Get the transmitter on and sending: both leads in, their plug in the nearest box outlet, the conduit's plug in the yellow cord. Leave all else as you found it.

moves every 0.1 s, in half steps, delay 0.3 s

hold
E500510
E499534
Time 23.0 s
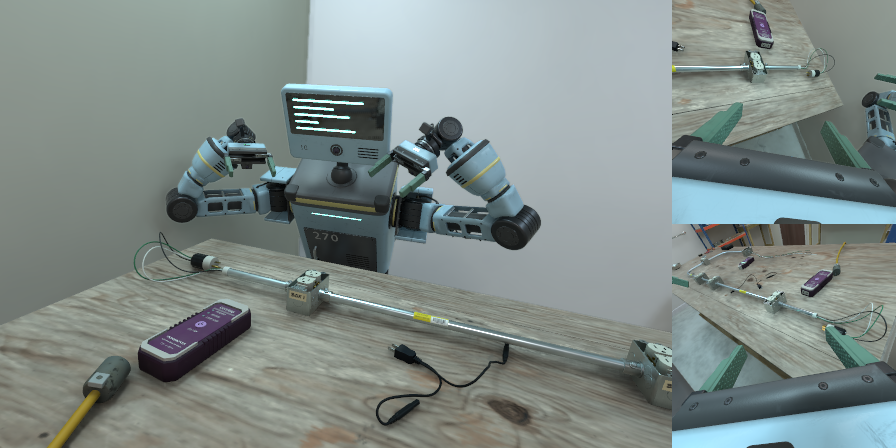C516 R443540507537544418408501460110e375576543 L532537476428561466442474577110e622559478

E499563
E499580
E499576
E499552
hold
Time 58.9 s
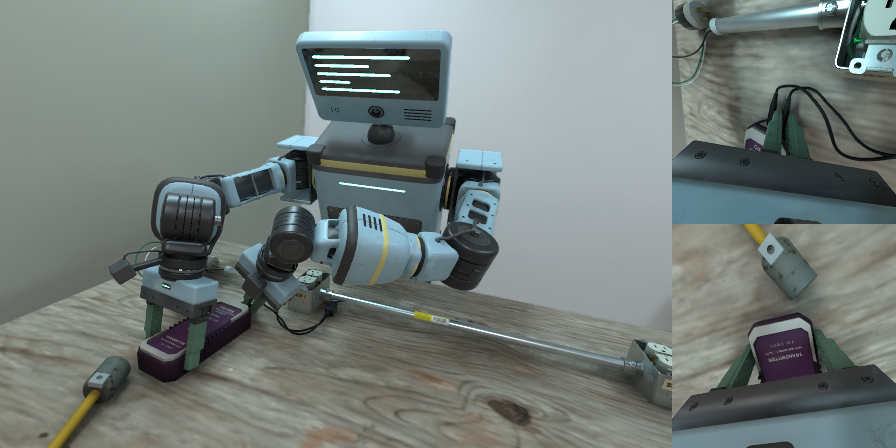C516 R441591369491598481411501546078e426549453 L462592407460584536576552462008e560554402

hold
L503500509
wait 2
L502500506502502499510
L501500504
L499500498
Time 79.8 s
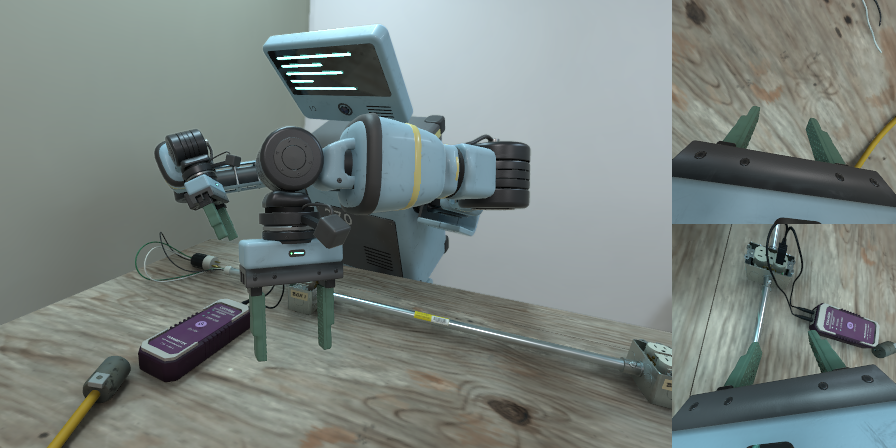C516 R445564434549581469498465406066e394553515 L490566340510597476407500463066e557516382

B502499489
B502499487
B501499486
B501498485
B502498485
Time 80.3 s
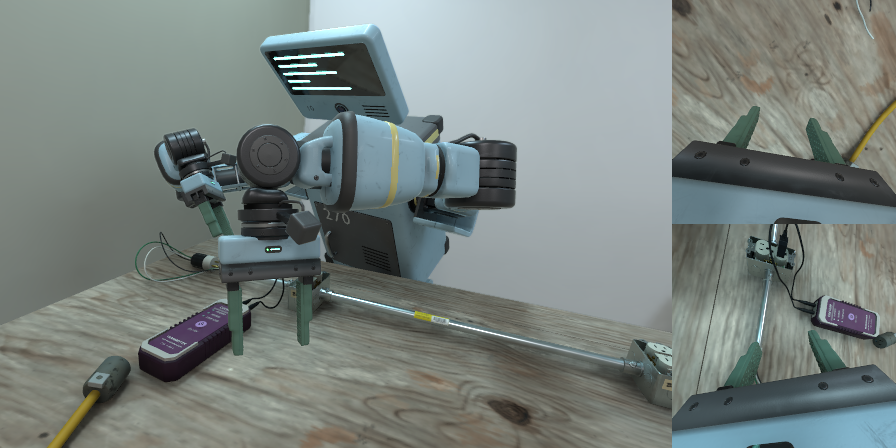C516 R441564437548581467494465406066e393553521 L482566342509597476406500466066e551516380

B502498484
B502499483
B502499483
B502498483
B502498482
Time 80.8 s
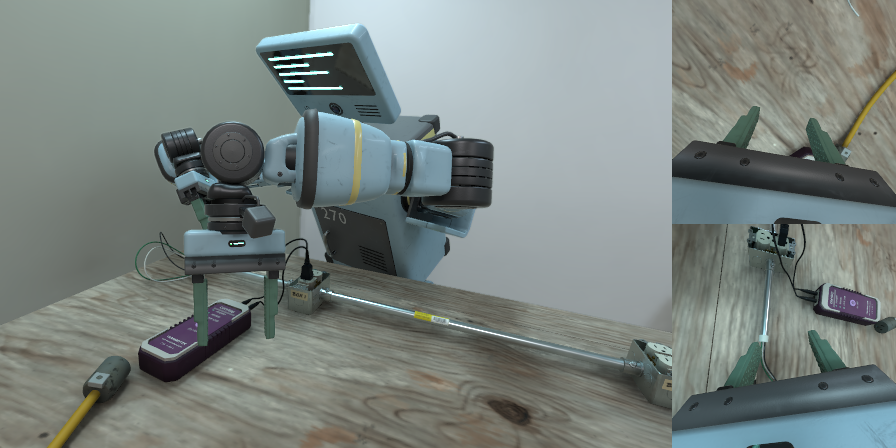C516 R436564442546581464488465407066e393553529 L471566345507597475404500472066e541516379

L499500501 B502498482
B502498482
B502498483
B502498483
B502498483
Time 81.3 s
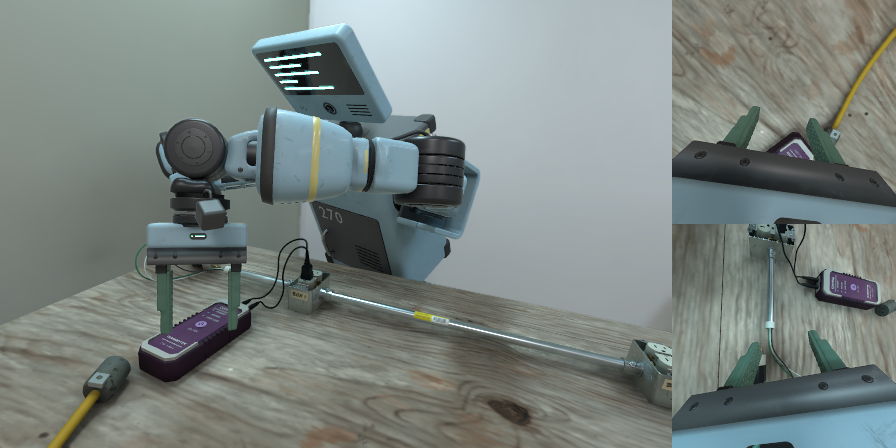C516 R430564449543581461482465408066e393553538 L459566349506597475402500479066e531516379

B501499484
B501499485
B502499486
B502498487
B501498488
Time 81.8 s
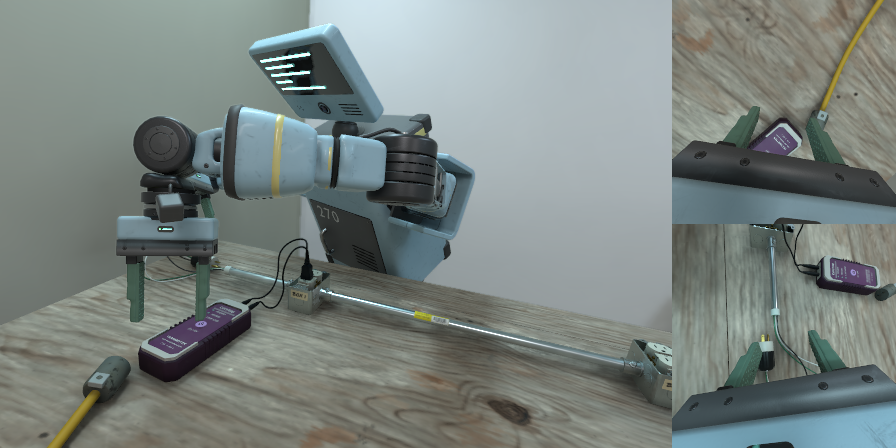C516 R425564455541581458476465409066e393553546 L448566354504597474401500485066e522516379

B501499488
B501499490
B501499492
B501499493
B501500494
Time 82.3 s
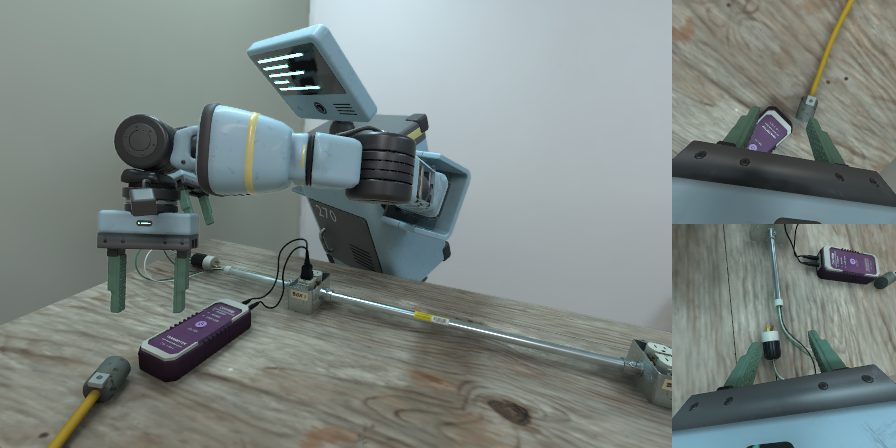C516 R421564460539581456472465410066e394553552 L439566358503597474401500489066e515516380

B500500496
B500500497
hold
hold
hold
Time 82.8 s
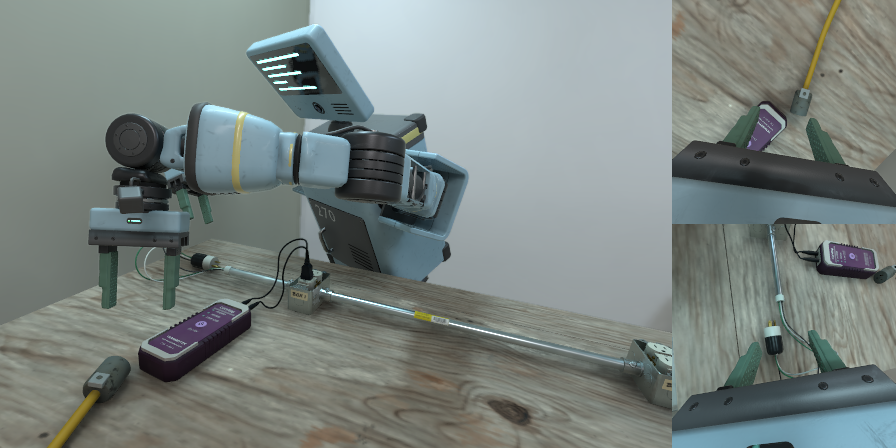C516 R420564462538581456471465411066e394553555 L436566360502597474400500491066e512516380

hold
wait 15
R499510502 L494510498
R497520505 L488520496500502500500
R494538508500502500500 L479536495
R490550510500504500500 L471546492500502500500
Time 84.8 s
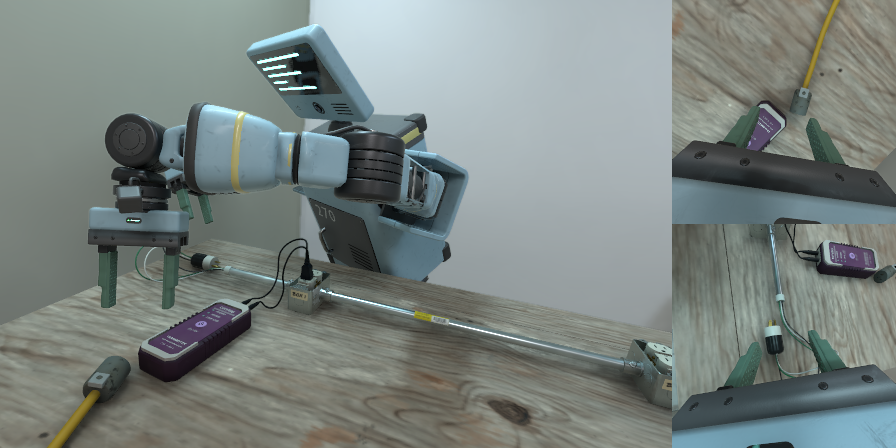C516 R420564462538581456471465411066e394553555 L436567360502597474400500491066e511517380

R489556512 L467552491500504500500
R489552512500504500500 L470550491
R494540508 L476538493500502500500
R497524505 L486522495
R498512503 L492512497
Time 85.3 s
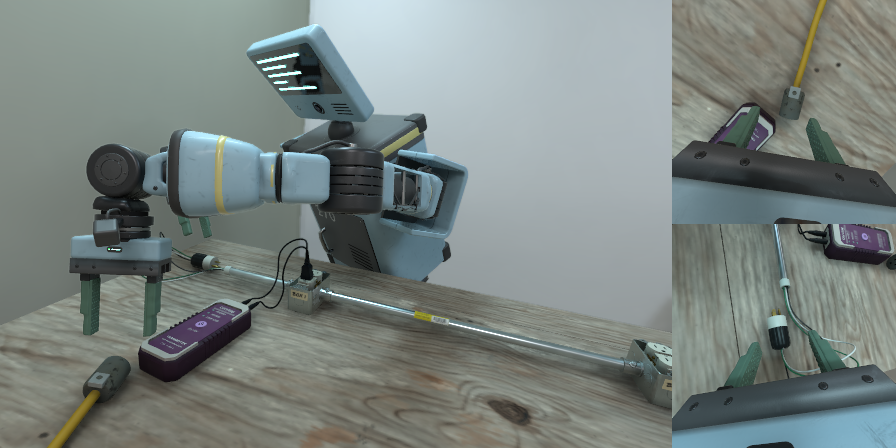C516 R417577464537581455468465412066e396559561 L428579358502597474400500494066e504523383

R500506503
R500502500 L497502500
hold
L500502500500502500500
hold
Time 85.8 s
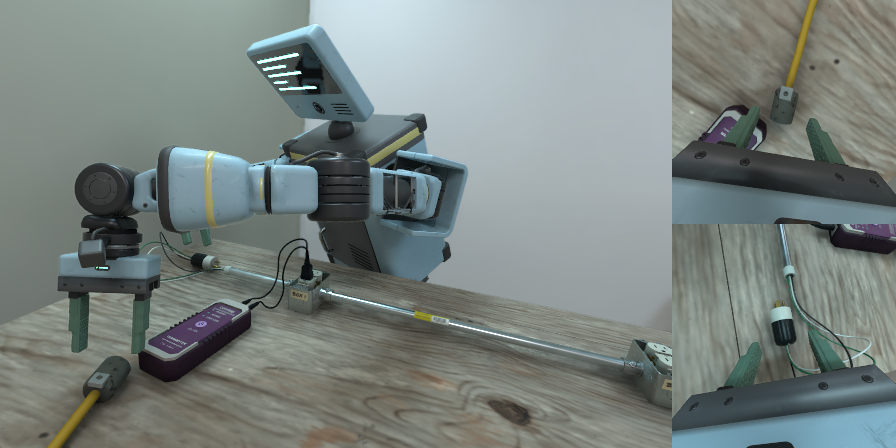C516 R417580465537581454468465412066e397561563 L426582357502597474400500494066e501526384

hold
hold
R502508497500500500488 L501508498500500500488
R507516493 L502518497
R512526487 L503530492
R513532482500502500500 L501536491
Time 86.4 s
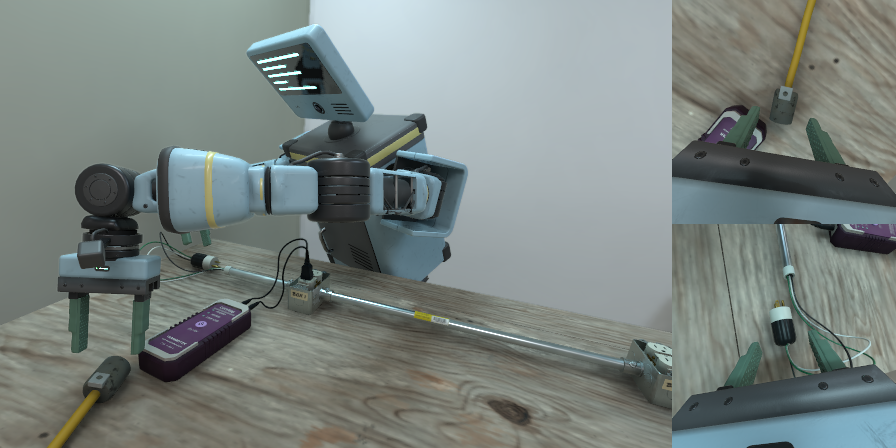C516 R417580465537581454468465412066e397561563 L426583357502597474400500495066e501526384

R513532485 L500536490
R512526487 L501532491497502500500
R507516490 L501520496
R503510495 L500512497500500500500
hold
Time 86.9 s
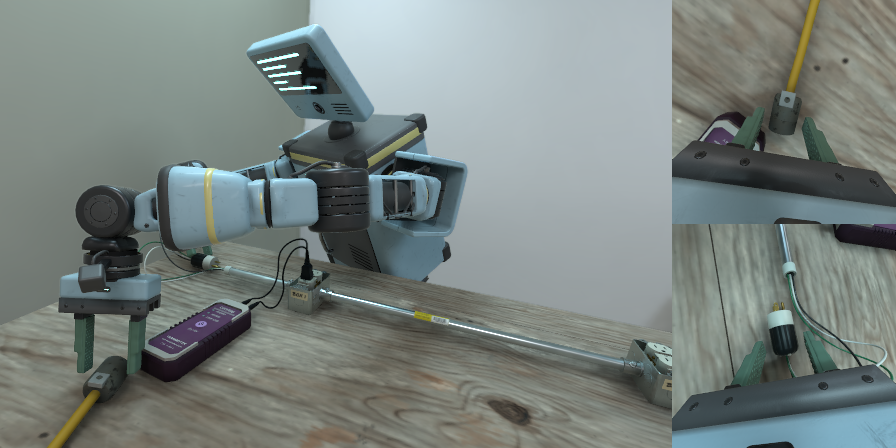C516 R420588461536581454467465412054e398565560 L427591355502597474400501495054e501530383

L500502500
hold
R501500498499500502460 L501500498500500500460
R500500500499500502460 L500500500500500500460
R500502500500500500460 L500500500500500500460
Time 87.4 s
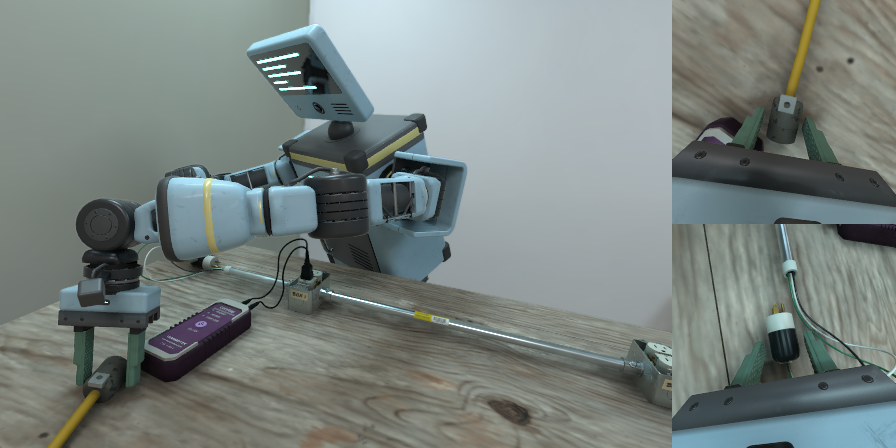C516 R421590460536581454467465412054e398566560 L427593354502596474400500496054e501531383

R500500500500500500490 L500500500500500500462
R500500500500500500490
R500500500500500500490
hold
hold
hold
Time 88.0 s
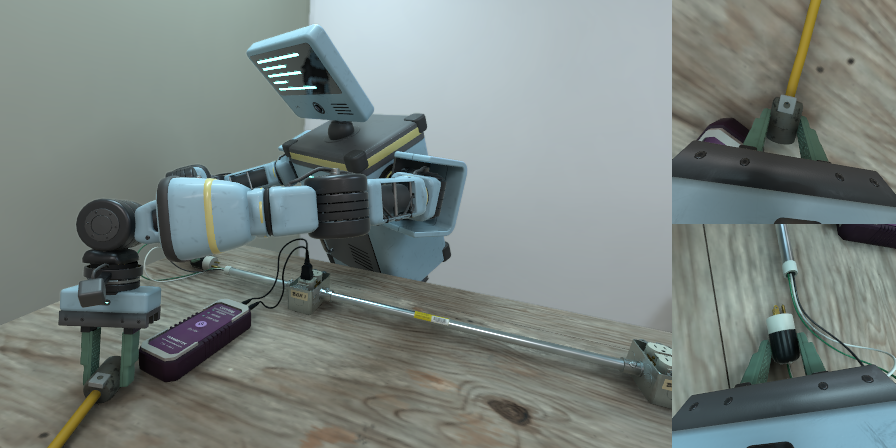C516 R421590460536581454467465412037e398566560 L427593354502596474400500496037e501531383

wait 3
R500478500 L500490500
R500452500 L500478500
R500420500 L499462502
R500402497500500497500 L499454502
R501402491502506494500 L499454504500502503500
R503418482504516488500e489458470 L500462507501502506500
R510448465506530477500e494472467 L498474513502504514500
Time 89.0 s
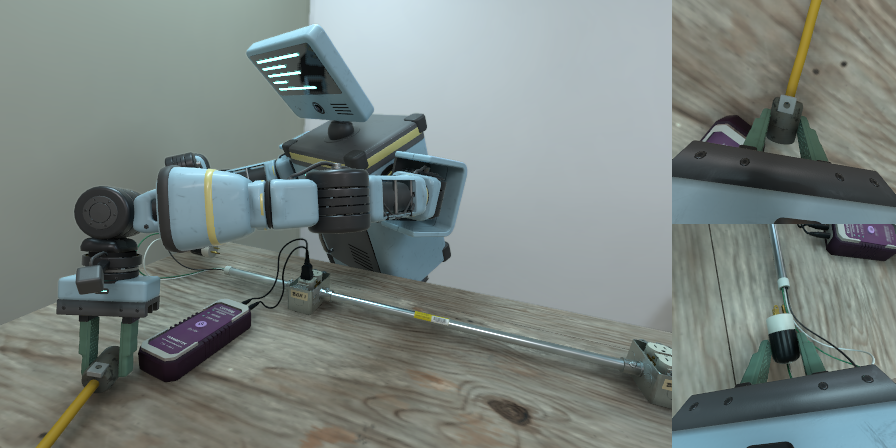C516 R421574460536581454467465412037e396559557 L427586354501596474400500496037e501528384

R514478449509544467500 L495486521504508522500
R518500437515552459500 L495494524503510527500
R518508430517556453500 L494496525503512527500
R518510430518556451500 L495496528505512528500
R518510430518556447500 L495496528505512528500
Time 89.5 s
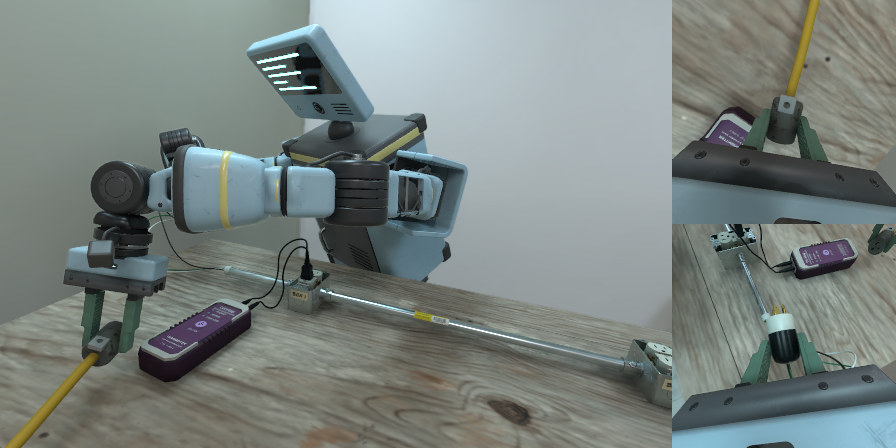C516 R424563449541575449435485426037e395554547 L426581358486596476401485501037e511525378

R521510429520554445500 L496494527505512528500
R520510431521552446500 L496494527505512528500e547506482
R518510430522550445500 L496494529505512528500
R518510430524548443500 L495494531502512528500
R520512431524546443500 L496496529502512528500
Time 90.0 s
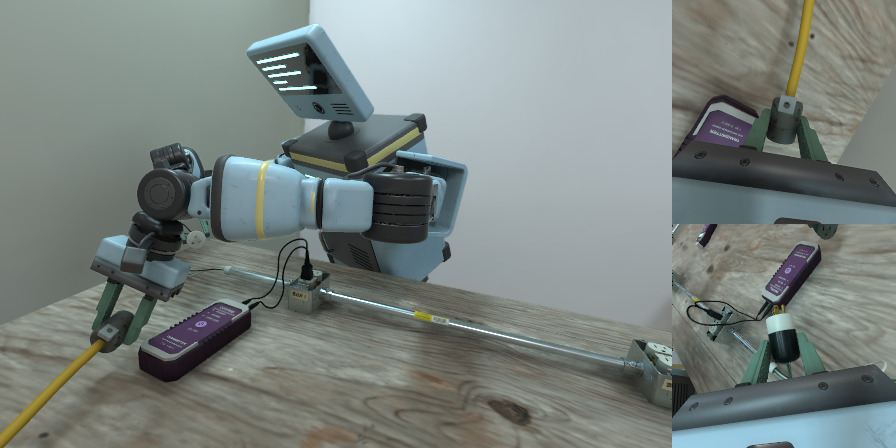C516 R429565430547564439412535468037e398559534 L424580364460590483408461510037e524528372

R517512431522542445500 L495492531503512530500
R509516433517532456500 L495492531503512530500
R500522431512520469500 L496492529502512528500
R492530433506512485500 L497494525501512523500
R484528440501504496500 L496494522501510516500
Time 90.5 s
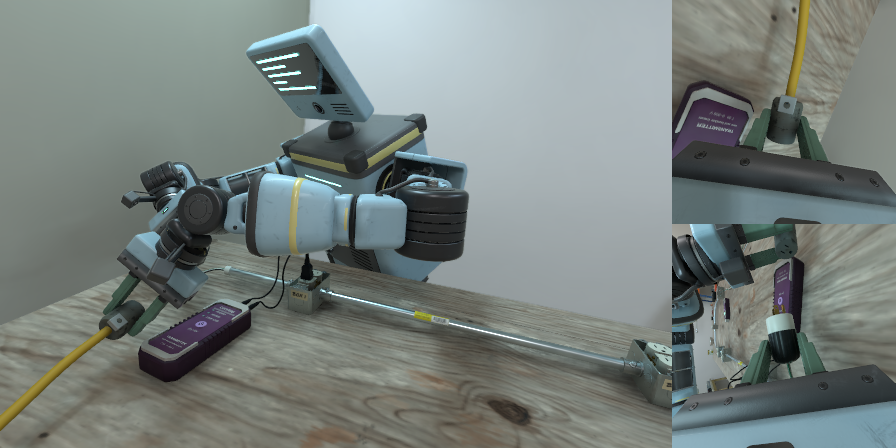C516 R433569411552552433437577510037e404564521 L423579370437577489423439516037e535532369

R486518458 L498496516500506510500
R493504475 L499496512
R495498489
R498498496
hold
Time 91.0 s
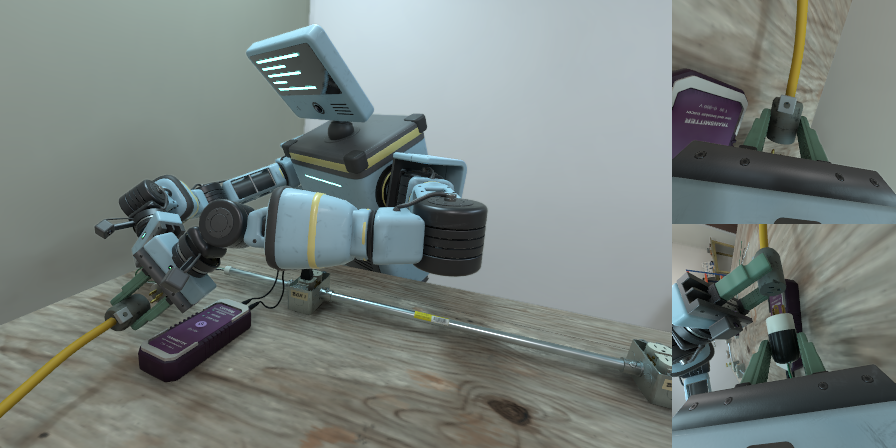C516 R430575397553551432443581516037e411564509 L423578373428569493431430518037e540535368

R500498500
hold
R500498500
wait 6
R500500503
hold
hold
R502498501
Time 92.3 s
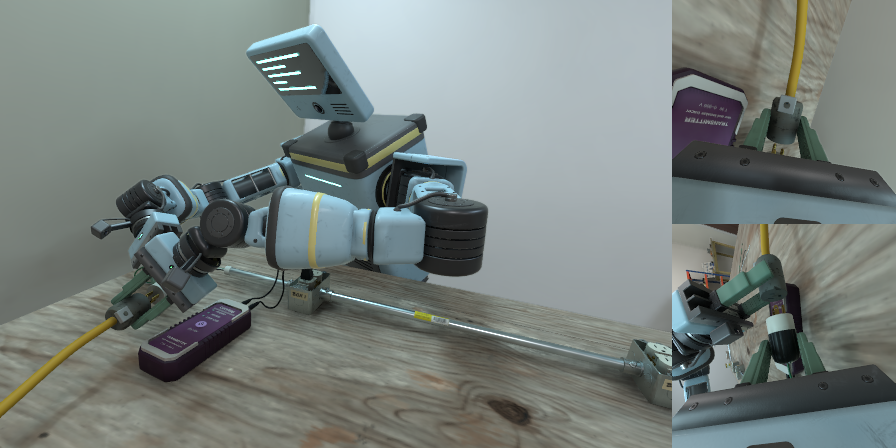C516 R429574396553551432443580516037e411563508 L423578374428569493432429518037e540535368

R501498498
R501498496500500500500
R499496492
R497496490502498501500
R498498489
R498498489
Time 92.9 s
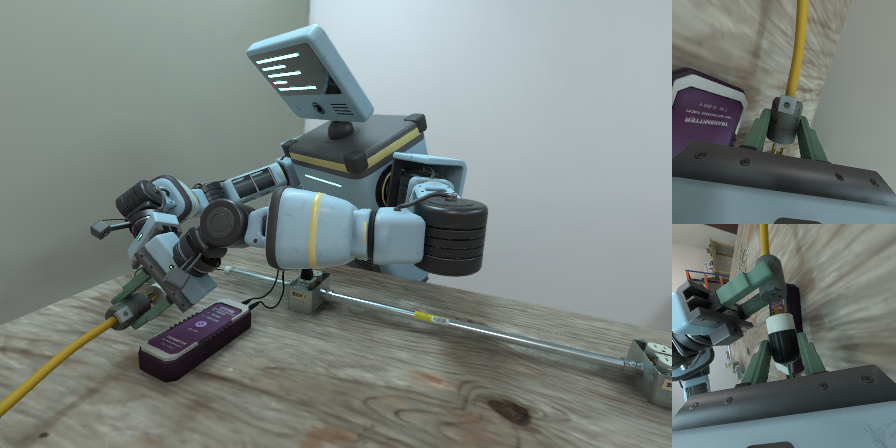C516 R429574395553551432443580516037e412562507 L423578374428569493431429518037e540535368

R497500490500500500500
R497500490
R498498489
R498498489
R499498492
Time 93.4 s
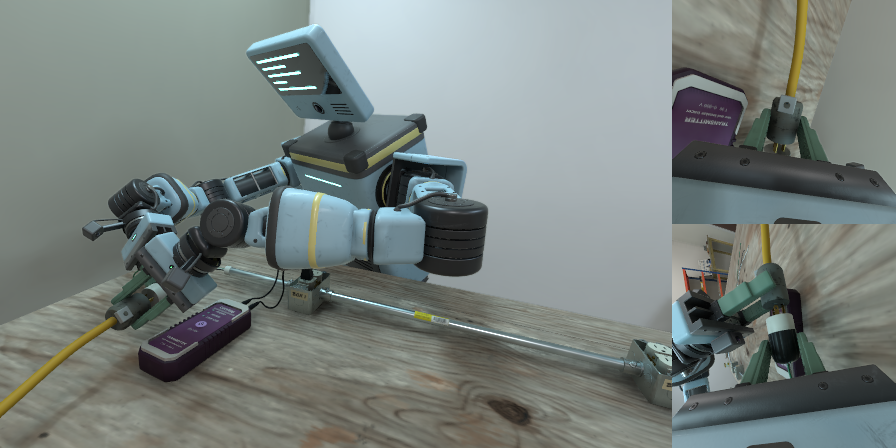C516 R428574392554552434442580516037e414560503 L423578374428569493431429518037e540535368

R499500492 L499498509500504500500
hold
hold
hold
hold
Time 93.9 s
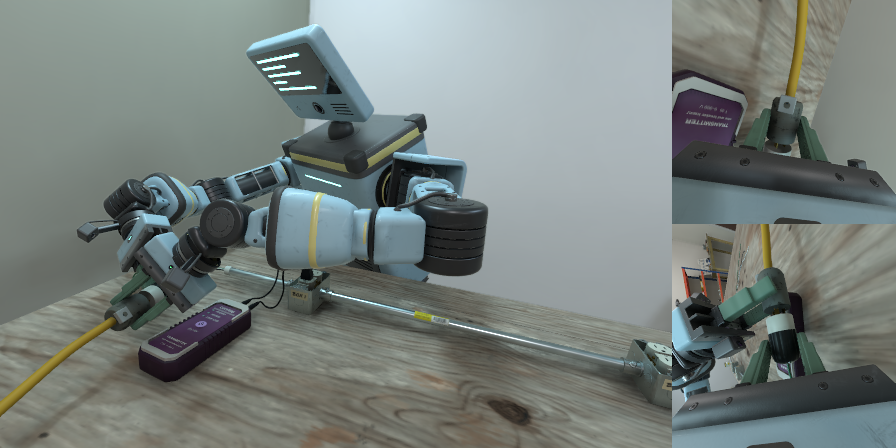C516 R428574390554552434442580516037e416559500 L423578373428569493431430518037e540535368

hold
hold
R499500492497502500500 L500498514
R498500486 L500500520502506501500
R497500480496504502500 L502500528503508500500
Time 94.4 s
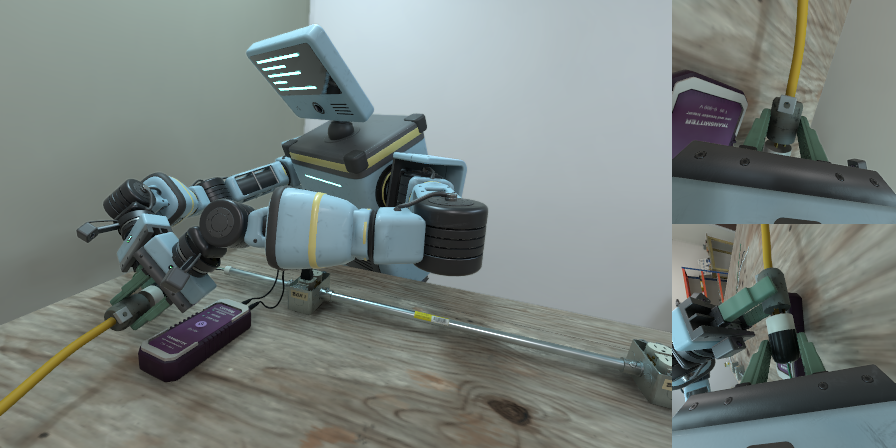C516 R428574390554552434442580516037e416559500 L423578373428569493431430518037e540535368

R495500477496506502500 L503500534503508500500
R493500475493508503500 L502498538504510498500
R493500475 L503498544506512499500
R494500478
L500498542
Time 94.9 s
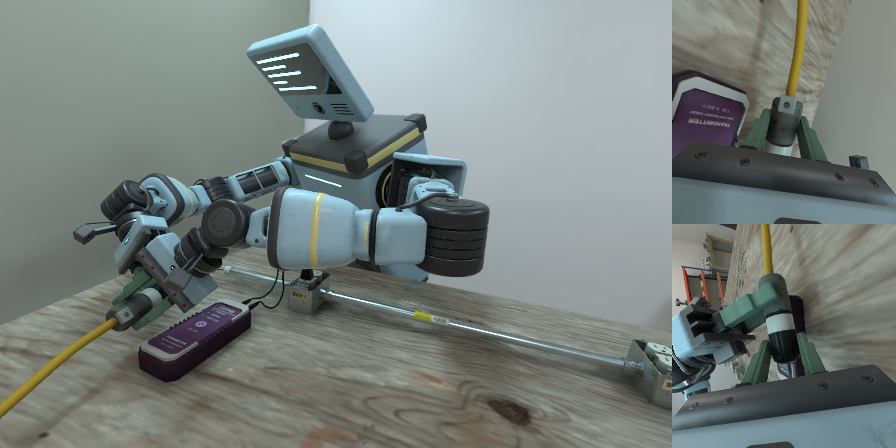C516 R428574388554552434442580515037e417557498 L424578373428569492431430518037e540535368

R494500484 L498498540
R495500489497508500500 L497498535504510501500
R497498498497506500500 L497498525502508501500
R500498507497504500500 L497496515502506501500
R503498510 L497498508499504502500
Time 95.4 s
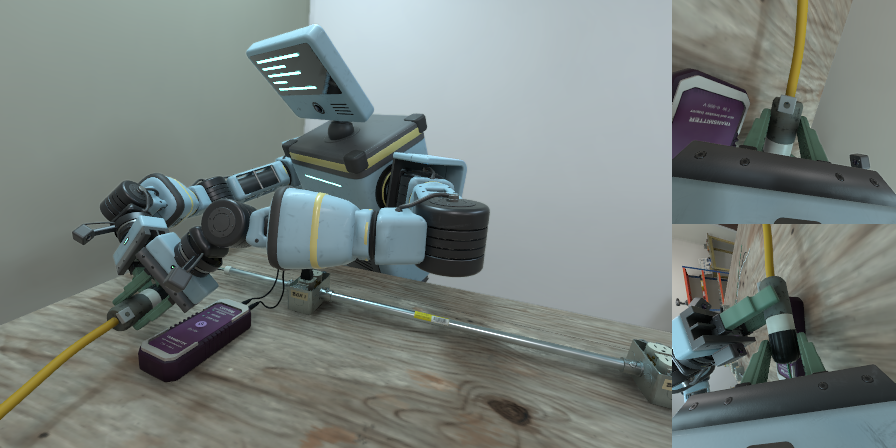C516 R428574388554552434442580515037e417557498 L424578374428569493431430518037e540535368

R505498511498500499500 L496498502499502502500
R505498511
hold
L498498496
hold
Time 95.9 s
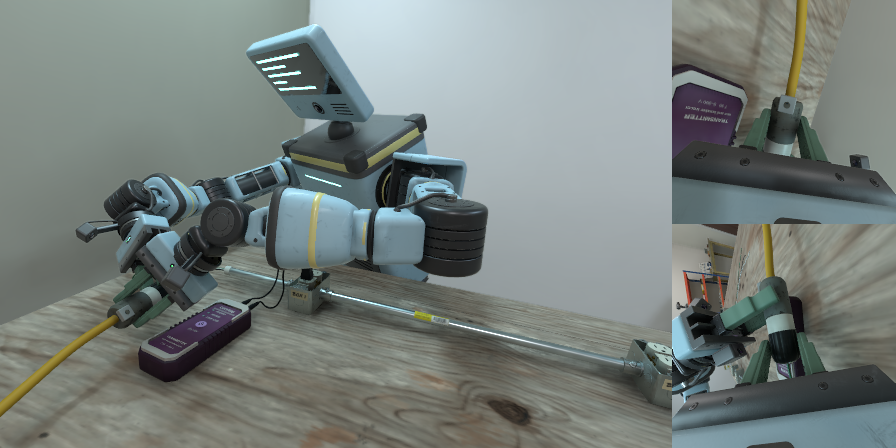C516 R427574389552552433442580517037e416559500 L423578375428569494431430519037e539535368

hold
R504500505500496500527
R503500502
R500500497
R497500493
hold
R499498502 L499500502498502499500
